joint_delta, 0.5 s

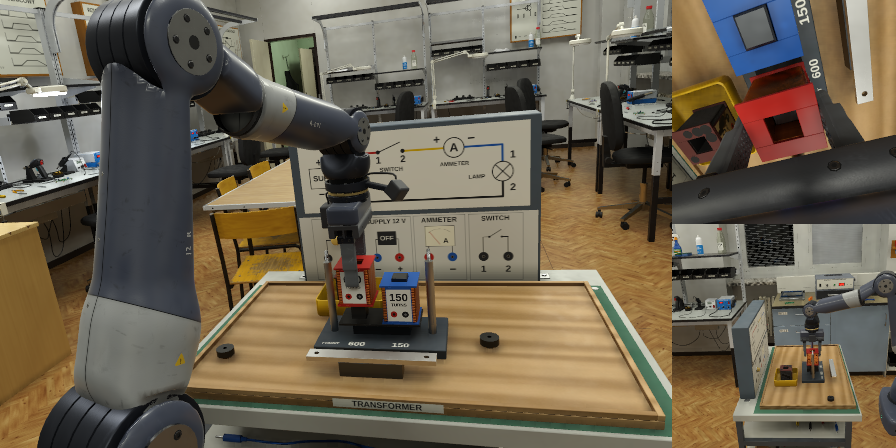R joints 10 24 81 0 74 -107, 492 -73 996, 0 0 -100, -99 -13 0, 58. Torso joints 440. Camera -216 -352 1294, 88 38 -27, 37 -92 -10

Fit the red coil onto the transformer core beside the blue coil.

R500519527500453500495
